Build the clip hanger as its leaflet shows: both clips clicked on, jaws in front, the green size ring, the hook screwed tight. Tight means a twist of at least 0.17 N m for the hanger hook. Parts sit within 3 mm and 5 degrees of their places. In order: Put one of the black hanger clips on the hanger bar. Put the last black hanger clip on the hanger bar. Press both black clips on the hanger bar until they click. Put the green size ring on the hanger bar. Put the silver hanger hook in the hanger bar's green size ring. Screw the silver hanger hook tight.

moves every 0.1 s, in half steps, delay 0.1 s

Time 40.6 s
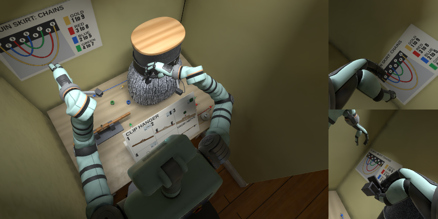C565 R497687377434575507433438541007t513529604i517549605m503548605e592721368 L423661355456574550544567440045t512489605i517432606m503432605e437713300

R400428504490514515500t501517494e386460529 L520442520516534493500
R400428510494516516500e382464518 L520442520518532491500
R400430513496518517500e381468507 L519446518516530493500
R401430515496518517500 L516450519516528493500
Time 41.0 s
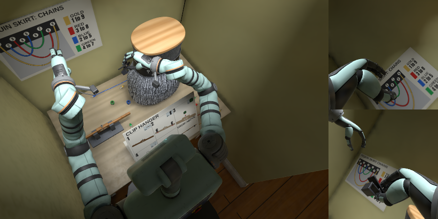C565 R475672378427568508445435553007t513529604i517548605m503548605e569711375 L428649361475569567533572438047t512491605i517431606m503431605e433705299

R401430518499518517500 L514454517515526492500
R404430518500518518500 L514460514512522492500
R409434512500518521500 L512468510511518493500
R417438506500516521500 L509478508510514495500
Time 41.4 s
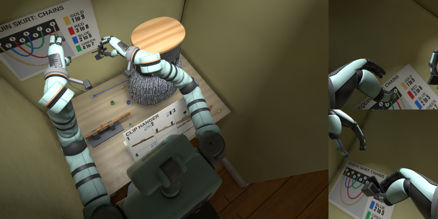C565 R455659383422561515458432560007t513528604i517548605m503547605e545703373 L431640365491564576526576440047t512491605i517431606m503431605e433699299

R433448499502512520500 L507488504505510497500
R453460494503508515500 L507496501503506500500
R475478495501504508500
hold
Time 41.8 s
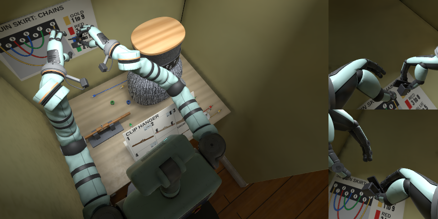C565 R437646384416549523474427564007t513528604i517548605m503547605e530697367 L433636367501560580522578441047t512491605i517431606m503431605e433698299

R503496497
hold
R501496498502500501500
hold
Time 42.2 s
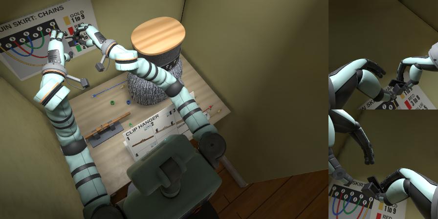C565 R436646384416548523476427564007t513528604i517548605m503547605e529696366 L434636368501560580522578442047t512491605i517431606m503431605e433698299

L500502506498498496500
R503498497 L500512521495498490500
R503498497 L501518530495498490500
L502520528
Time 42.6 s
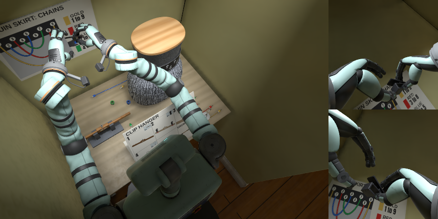C565 R436646384415548523476427563007t513528604i517548605m503547605e529697366 L433638370502561579525576440047t512491605i517431606m503431605e433699300

L502516523
L501512517
L502508510
L502504504
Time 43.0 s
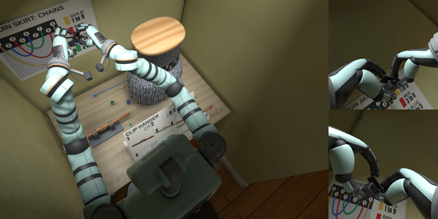C565 R436646384415548523476427563007t513528604i517548605m503547605e529697366 L434642376503562578527575440047t512491605i517431606m503431605e435700300

hold
hold
Lt500497500i500502500m500503500
Lt500495500i500504500m500505500
Lt500495500i500505500m500505500
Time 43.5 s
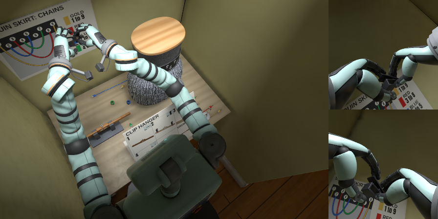C565 R436646384415548523476427563007t513528604i517548605m503547605e529697366 L434643377503562578527575440047t512490605i517431606m503431605e435701300

Lt500496500i500505500m500505500
Lt500496500i500506500m500505500
Lt500495500i500506500m500505500
Li500506500m500505500
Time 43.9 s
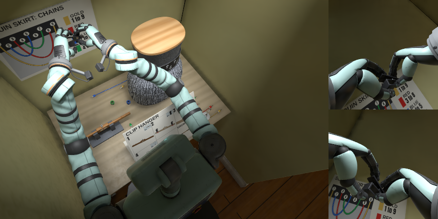C565 R436646384415548523476427563007t513528604i517548605m503547605e529697366 L434643377503562578527575440035t513485605i517438606m503438605e435701300

Lt500495500i500507500m500505500
Rt501514495i500491496m500496498 Lt500499500i500502500m500501500
Rt501505499i500497499m500499500 Lt501491498i500506498m500502499
Rt500499500i500501500m500501500 Lt501483495i500510496m500504498
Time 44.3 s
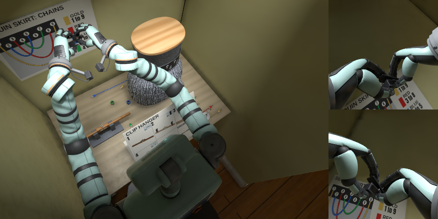C565 R436646384415548523476427563007t512528604i518548605m503547605e529697366 L434643377503562578527575440028t513483605i517442606m503442606e435701300

Rt500499500i499501500m500501500 Lt502478493i500513495m500506497
Rt500499500i500502500m500502500 Li500513496
Rt500498500i500502500m500502500 Li499514496m501507498
Rt500494500i500506500m500507500
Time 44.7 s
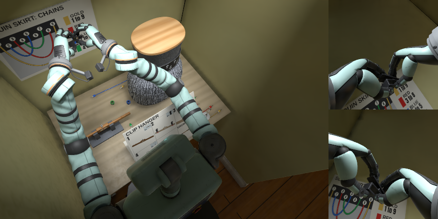C565 R436646384415548523476427563012t513526604i518550605m503550605e529697366 L434643377503562578527575440026t513480604i518443605m503441605e435701300

Rt500491500i500509500m500510500
Rt500494500
hold
Ri500502500
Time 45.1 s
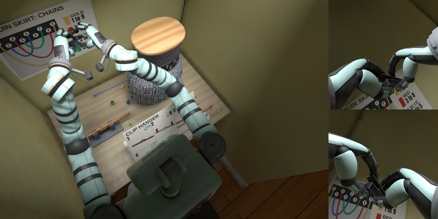C565 R436646384415548523476427563028t512519604i518559605m503559605e529697366 L434643377503562578527575440026t513480604i517443605m504442605e435701300

hold
R503496497
R510492495
R519486493t500501500
R529480490
R537476487
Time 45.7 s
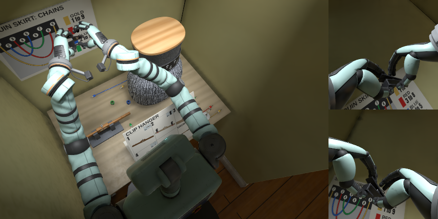C565 R438645384415548523476427563029t512518604i518560605m503560606e530696367 L433643377503562578527575440026t513480604i517443605m504442605e435701300

R542476488
R540476487
R525484489
hold
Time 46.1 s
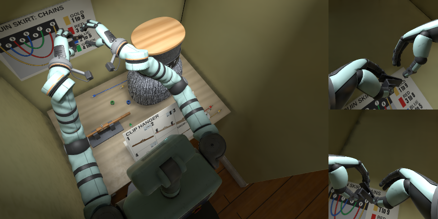C565 R445641382415548523476426563029t513519604i518560605m503560606e533695368 L434643377503562578527575440026t513480604i517443605m504442605e435701300

hold
hold
hold
hold
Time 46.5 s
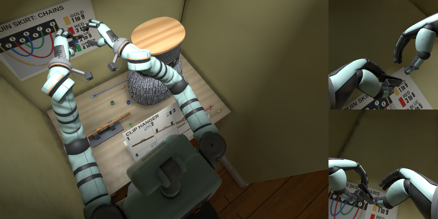C565 R447640381415548523476427563029t513519604i518560605m503560606e534695369 L433643377503562578527575440026t513480604i517443605m504442605e435701300

R503496497
R505496497
hold
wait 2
L505516488501512508500
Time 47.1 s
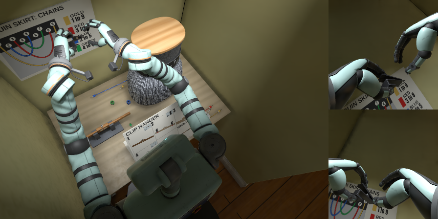C565 R448639381415548523476427563029t513519604i518560605m503560606e534695369 L434643377503562578527575440026t513480604i517443605m504442605e435701300

L508538481500526521500
L511564481503536534500
L519586484504542542500
L525600492505544546500e486580467
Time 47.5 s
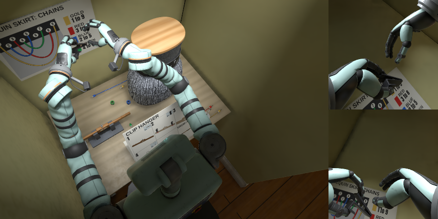C565 R448639381415548523476427563029t513519604i518560605m503560606e534695369 L436652374506562578505578438026t513480604i517443605m504442605e431710297

L530606502507544548500e496574471
R503496497 L533608507507542548500e502566473
L533608510507540545500e508558478
L535610514506540542500e514548483
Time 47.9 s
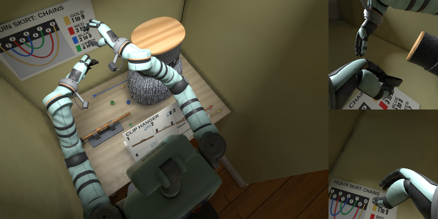C565 R448639381415548523476427563029t513519604i518560605m503560606e534695369 L442675374509561579458574448026t513480604i517443605m504442605e429726290

L535610517508542541500e517538489
L537606518507544538500e509524492
L538604517504548532500e498506496
L538600508500554528500
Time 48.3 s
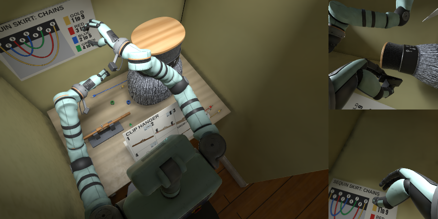C565 R448639381415548523476427563029t513519604i518560605m503560606e534695369 L448696378514559579427560467026t513480604i517443605m504442605e432735287

L538592498494560526500
L541580482488560529500
L540570468487558531500
L539566457486556535500
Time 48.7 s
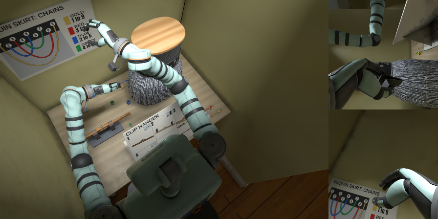C565 R448639381415548523476427564029t513519604i518560605m503560606e534695369 L457719379532565569409542502026t513480604i517443605m504442605e432732289

L537564450486556538500
L535562449488554539500
L534564447488554542500
L530570449488554542500
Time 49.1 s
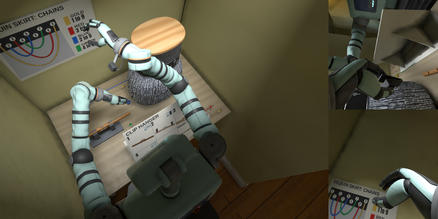C565 R448639381415548523476427563029t513519604i518560605m503560606e534695369 L466735369538580547410520539026t513480604i517443605m504442605e433727293

L526572454489552541500
L516576466491548539500e522480521
L501578483493540533500e525476523
L489562501496524520500e532482521
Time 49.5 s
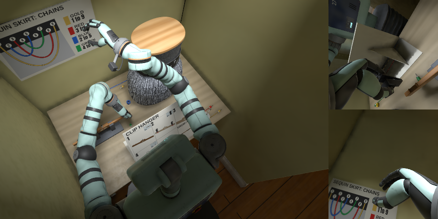C565 R448639381415548523476427564029t513519604i518560605m503560606e534695369 L472752358526593527430499571026t513480604i517443605m504442605e437724296

L484538510499512510500t501480495i501515496m499508498
L489518507
L497502500500500503500
Lt501479494i499513496m500507497
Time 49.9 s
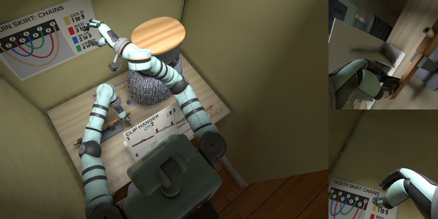C565 R448639381415548523476427564029t513519604i518560605m503560606e534695369 L469765359518596521444492582026t513481604i518443605m503442605e442722299

hold
hold
hold
hold
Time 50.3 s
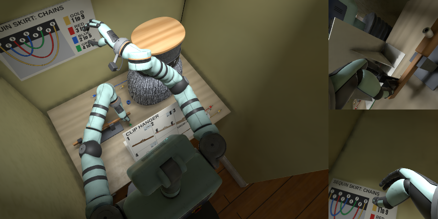C565 R448639381415548523476427563029t513519604i518560605m503560606e534695369 L469765359517596521443492582026t512481605i518444605m503442605e442722299

L500496494
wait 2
L500496497
hold
L498496499499498502500
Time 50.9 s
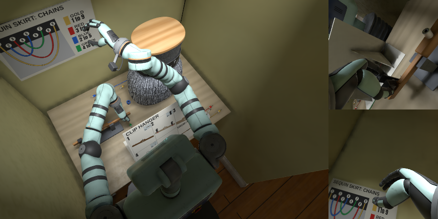C565 R448639381415548523476427563029t513519604i518560605m503560606e534695369 L469765359517596521443492582026t512481605i518444605m503442605e442722299

L496498502496496502500t503478494m500506498
L496502502496496502500
L497508500
L498512499
